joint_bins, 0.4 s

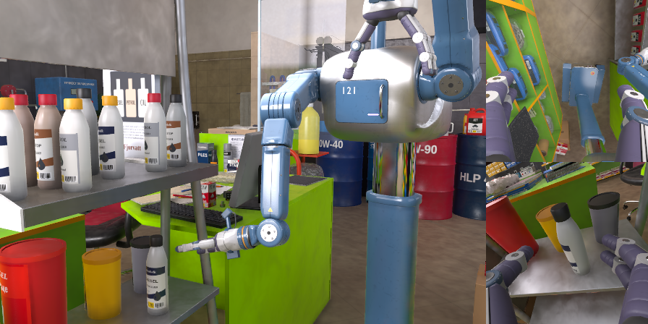R joints 81 -19 67 -90 -77 -89, 569 -280 200, 36 -89 -28, -92 -29 -26, 87, tips 0 -53 146, 12 52 147, -12 52 147. L joints 161 0 86 0 -73 90, 547 225 641, 0 0 -100, 0 -100 0, 126, tips 0 75 145, 12 -74 147, -12 -74 147. Torso joints 787. Camera 1292 535 572, -75 -65 -13, -66 75 0

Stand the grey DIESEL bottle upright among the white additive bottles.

89 146 119 55 98 133 177 128 128 128 128 128 128 128 128 128 128 128 128 128 128 128 255 128 128 128 128 128 128 128 128 128 128
